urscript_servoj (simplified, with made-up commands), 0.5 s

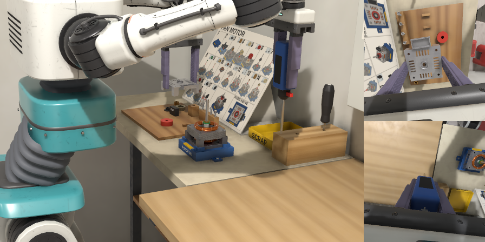R joints 117 41 -102 88 -70 97 -133, 493 -229 252, 1 0 -100, 1 100 0, 42. L joints 99 55 -97 101 -85 89 -41, 466 287 121, 0 0 -100, -100 -7 0, 86. Torso joints 330. Base. Camera -267 -1302 575, 40 86 -31, 91 -42 2
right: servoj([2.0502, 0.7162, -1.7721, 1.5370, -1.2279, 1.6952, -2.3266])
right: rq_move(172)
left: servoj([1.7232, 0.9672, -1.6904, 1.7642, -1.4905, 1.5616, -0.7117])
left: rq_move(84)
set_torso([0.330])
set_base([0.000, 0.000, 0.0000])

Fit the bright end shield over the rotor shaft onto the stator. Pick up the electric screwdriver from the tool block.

right: servoj([2.0989, 0.9303, -1.7803, 1.7707, -1.2247, 1.7243, -2.2984])
right: rq_move(200)
left: servoj([1.7745, 0.7193, -1.6383, 1.8104, -1.4027, 1.5989, -0.4464])
left: rq_move(104)
set_base([0.000, 0.000, 0.0002])
